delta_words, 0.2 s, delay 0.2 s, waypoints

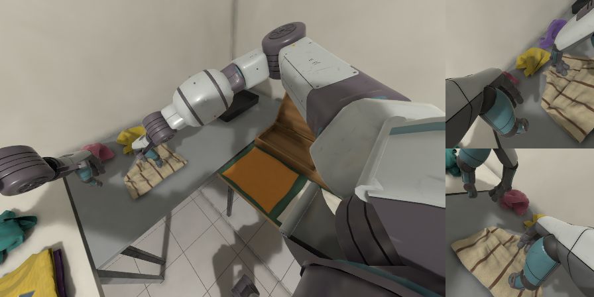R -316 530 402, -1 100 1, -89 -1 46, 61, tips 21 17 153, 30 99 154, 6 99 154. L -472 492 296, 0 100 1, 42 1 -91, 36, tips 21 -30 153, 30 -86 154, 5 -86 154. Base. Head -45 48. Camera 1408, 0 74 67, 100 0 0

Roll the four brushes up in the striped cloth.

R left 13 up 11 away 18 ccw 15 close 4t500502500i500498500m500499500 L right 0 open 1t500500500i500500500m500500500 B500500500
